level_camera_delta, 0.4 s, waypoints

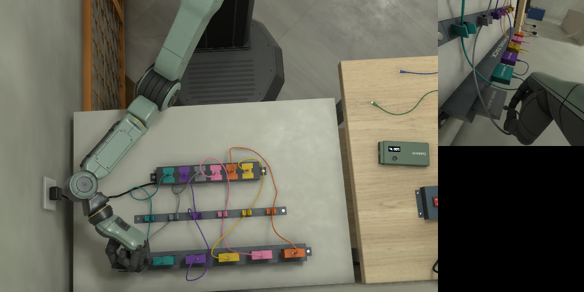R -231 1304 -77, -6 40 -91, 99 -11 -11, 0, tips 22 46 128, 25 64 130, 8 54 76, -14 52 68. Base. Camera 2269, 0 98 20, 100 0 0

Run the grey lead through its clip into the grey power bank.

R500500504500500500500t501507497i502492496m500500500r500499500 B500500500
